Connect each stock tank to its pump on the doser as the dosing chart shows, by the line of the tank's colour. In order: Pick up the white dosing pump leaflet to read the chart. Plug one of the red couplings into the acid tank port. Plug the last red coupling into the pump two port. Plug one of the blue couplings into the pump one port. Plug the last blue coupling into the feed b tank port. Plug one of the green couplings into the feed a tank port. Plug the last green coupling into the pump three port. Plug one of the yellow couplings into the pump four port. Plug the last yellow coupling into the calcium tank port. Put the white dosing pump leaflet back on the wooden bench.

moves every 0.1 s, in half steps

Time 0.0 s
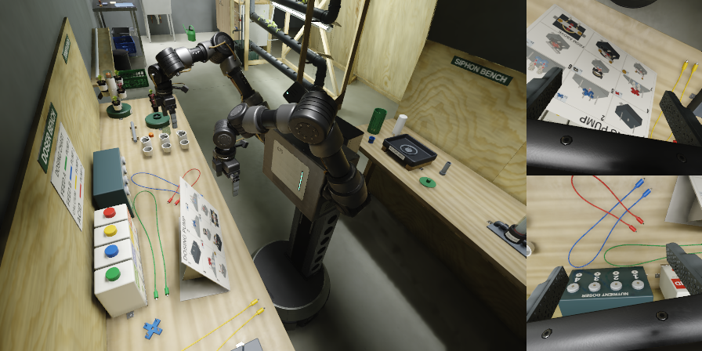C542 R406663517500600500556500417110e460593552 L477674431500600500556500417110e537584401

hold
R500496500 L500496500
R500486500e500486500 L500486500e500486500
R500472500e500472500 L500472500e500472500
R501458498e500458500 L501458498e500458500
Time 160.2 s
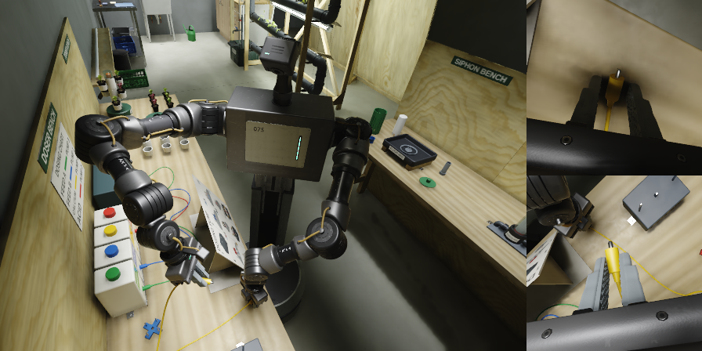C542 R470684344542591496491500400013e402604394 L506767367499600500559501419029e556663368

hold
hold
hold
hold
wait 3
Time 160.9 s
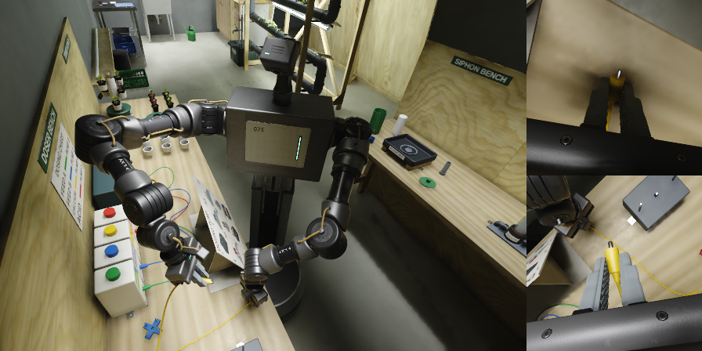C542 R470684344542591496491500400013e402604394 L506767367499600500559501420013e556663368

R500496500500502500500 L500492500
R497492500500504500500 L500484500
R497486500500506500500 L500468500
R494478500500508497500 L502454501501502498500
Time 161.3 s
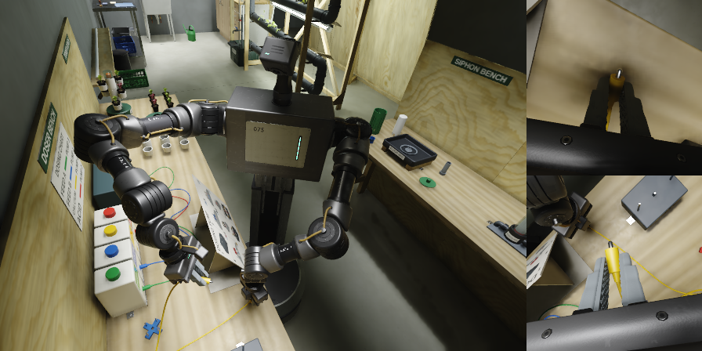C542 R470682344542590495488500401013e402603394 L506763367499600500559501420013e557661367

R492470501500512497500 L503436500
R490464499500514497500 L507422498501506498500e509438476
R490460499500516497500 L512408495503510497500e513428475
R487460500500516497500 L521402491504516495500e515422476
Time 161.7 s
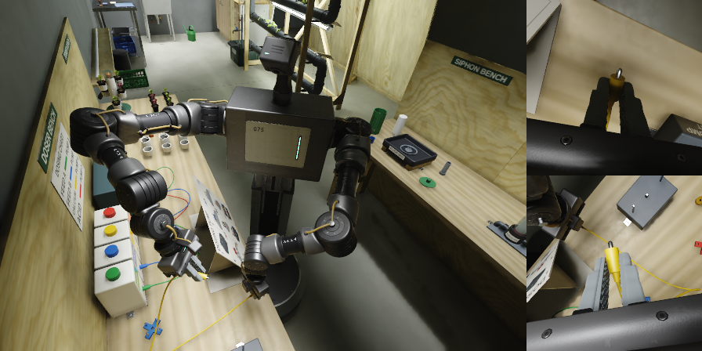C542 R468676343544590490478500402013e399601397 L507748366501600501555500417013e559650363

R487458500498518496500 L526396488504520493500
R490458499498518496500 L532390487505526491500
R489458501498516496500 L536390486506530490500e509392486
R487458500500516497500 L537388484506532490500e506374492
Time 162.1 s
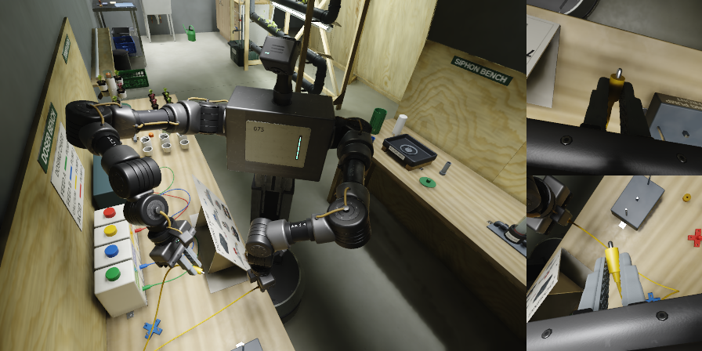C542 R466668343545588484467500405013e395598402 L513727363507600503540500408013e562634359

R487458500500516497500 L538386482505532488500e504366501
R487460500498518496500 L538386482503530490500e509382508
R488458498498516496500 L538386482503530490500e512390513
R488458498498516496500 L540388481502532488500e506384524
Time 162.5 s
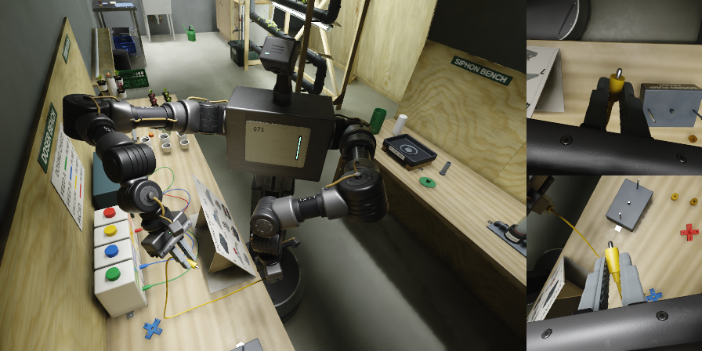C542 R463660343545587479457500410013e392595406 L521705360514599503520500402013e564610360

R488458498498516496500 L537388481502532488500e504388529
R487458500497518497500 L537388481502532488500e509396533
R486460501498518499500 L537388481502530488500e508396540
R487458500498518499500 L540388481500532487500e504392551
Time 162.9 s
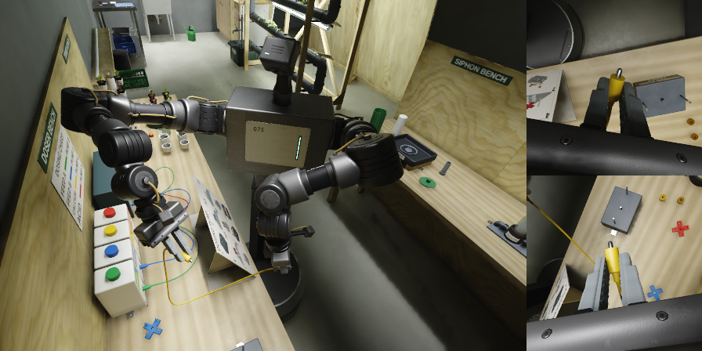C542 R460652343543586472447500415013e390592410 L528683356522598500499500400013e566589366

R486460498498520496500 L543392476499536486500e505400554
R483460499497522495500 L550398474499542486500e509414552
R477464499497528495500 L557408469496548483500
R473466498494534495500 L565414463494554482500
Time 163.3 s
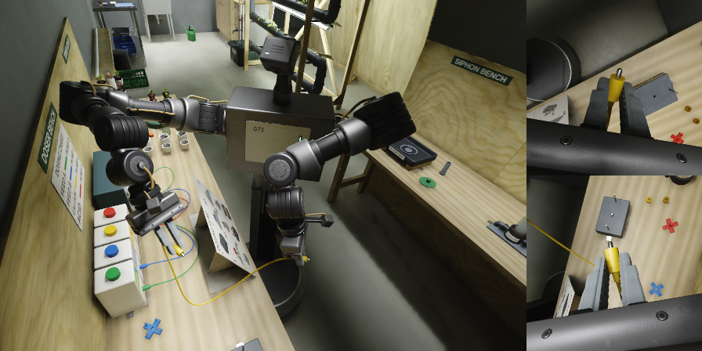C542 R457644342541584464433500425013e388590414 L538664351530595490470500405013e568571376

R469468497494538495500 L573426457491562479500
R466470497492542494500 L578432451488568477500
R464472496492546494500 L582434449484574479500
R461472496491548495500 L581434448483574480500
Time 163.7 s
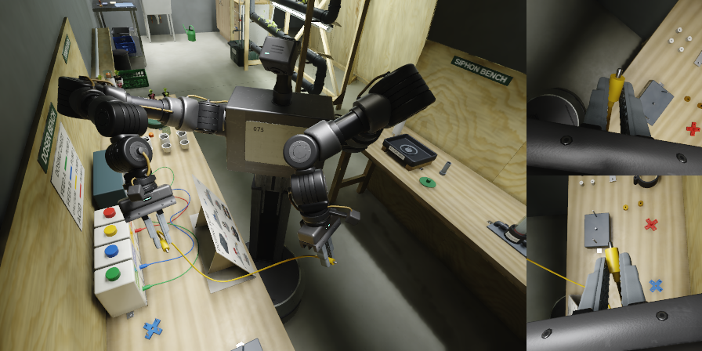C542 R450639342532580449415500447013e384589420 L552651341533589468431500428013e576560384

R460472498490548497500 L579434449480574483500
R462470499490546497500 L577436449479574485500
R460472498490546497500 L575436448476574488500
R459470499490546497500 L571436450476574491500e674516529
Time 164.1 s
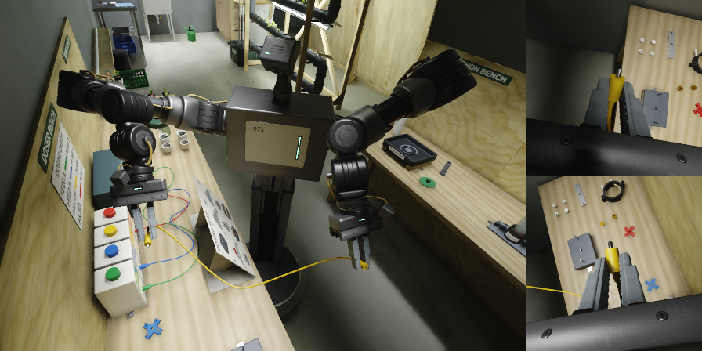C542 R442633342516575436403500476013e384587423 L567638331519580442405500469013e598553392

R459472499490546499500e514468509 L564440455477568496500e687544523
R462474499490544499500e521456510 L559448461478560498500e678568521
R467478499492538501500e528450510 L547460469483546499500e637564524
R470482501493532502500e528450510 L534470479487534500500
